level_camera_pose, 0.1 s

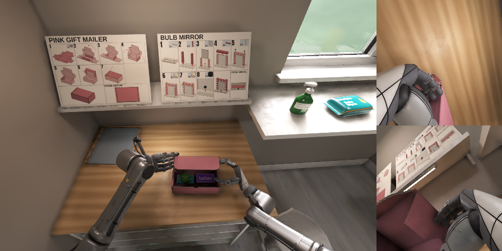R 142 714 407, -95 18 26, 17 -38 91, 57, tips 13 14 134, 24 85 135, 6 91 136, -11 91 131. L -71 655 446, 88 23 41, 32 -93 -16, 65, tips 12 -10 134, 25 -90 135, 7 -91 135, -11 -91 131. Base. Head 2 45. Camera 1574, 0 70 71, 100 0 0
R536679352405518526517462591057t500500500i500500500m500500500r500500500 L482664362588523541532407484065t500500500i500500500m500500500r500500500 B500500500 E500500

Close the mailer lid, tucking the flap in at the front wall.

R536680352407514533525461589073t498488500i501509500m500499500 L482666359589520541534411470064t500499500r500499500
